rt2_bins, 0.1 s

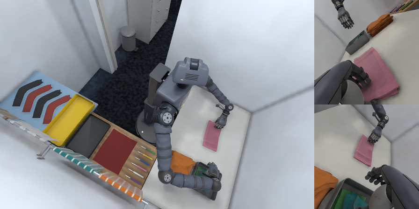R 558 -259 960, 9 -9 -99, 2 100 -9, 70, tips 15 4 124, 21 89 125, 4 89 125, -12 90 121, -28 92 108. L 516 185 805, 6 -28 -96, -18 94 -29, 38, tips 15 -8 124, 21 -63 125, 4 -59 125, -12 -59 122, -28 -61 109. Base. Camera 96 -499 2085, -12 37 -92, 82 56 12

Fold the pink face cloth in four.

0 128 128 128 128 128 128 69 128 128 128 128 128 128 128 128 128 128 128 128 128 128 128 128 128 128 123 126 127 179 128 128 128 128 129 128 128 129 128 128 129 128 129 129 128 128 128 128
